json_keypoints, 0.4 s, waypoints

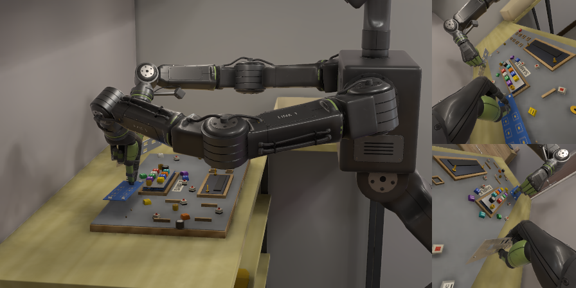R 637 -154 54, 17 3 -98, -8 100 2, 0, tips 14 40 122, 16 57 124, 7 44 61, -10 43 56, -22 42 51. L 579 117 73, 0 -2 -100, 2 100 -2, 0, tips 15 -39 124, 16 -55 126, 6 -45 64, -10 -42 58, -21 -41 52. Base. Camera 174 1693 581, 13 -96 -26, -99 -13 0
{"right": {"points": [616.3, -157.4, 172.5, 637.8, -163.9, 54.2, 636.3, -143.9, 54.5], "thumb": [14.2, 39.8, 122.1], "index": [16.4, 56.8, 123.5], "middle": [6.6, 43.9, 60.7], "ring": [-10.4, 42.8, 55.9], "little": [-21.8, 41.8, 51.2]}, "left": {"points": [579.1, 118.9, 193.1, 579.0, 126.6, 72.9, 578.6, 106.6, 73.3], "thumb": [15.1, -38.7, 124.3], "index": [16.1, -54.7, 125.9], "middle": [6.5, -44.9, 64.5], "ring": [-9.7, -42.3, 57.7], "little": [-21.5, -41.4, 52.4]}, "base": [0.0, 0.0, 0.000]}

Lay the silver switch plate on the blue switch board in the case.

{"right": {"points": [562.1, -173.2, 181.5, 589.0, -168.6, 64.2, 584.1, -149.3, 65.5], "thumb": [18.2, 45.8, 120.1], "index": [18.2, 47.4, 120.4], "middle": [6.5, 44.3, 62.8], "ring": [-10.6, 42.5, 55.9], "little": [-21.4, 41.7, 51.2]}, "left": {"points": [523.6, 72.3, 220.1, 523.4, 80.0, 100.0, 523.2, 59.9, 100.3], "thumb": [16.2, -46.6, 121.5], "index": [17.3, -46.5, 122.8], "middle": [6.5, -44.9, 64.3], "ring": [-10.1, -41.9, 58.1], "little": [-21.0, -40.8, 52.8]}, "base": [-0.1, -0.2, 0.000]}
